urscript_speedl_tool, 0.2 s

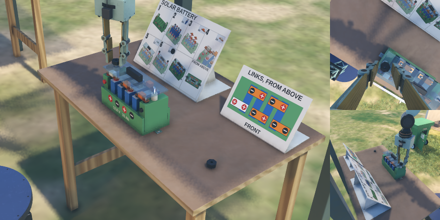R -155 804 1565, -1 100 0, 89 1 -45, 44. Base. Camera 1787, 2 55 84, 100 -3 0

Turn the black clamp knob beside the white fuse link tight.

speedl(in_tool([-0.002, 0.002, 0.000, -0.02, 0.00, -1.54]), a=5)
rq_move(191)
set_base([0.000, 0.000, 0.00])
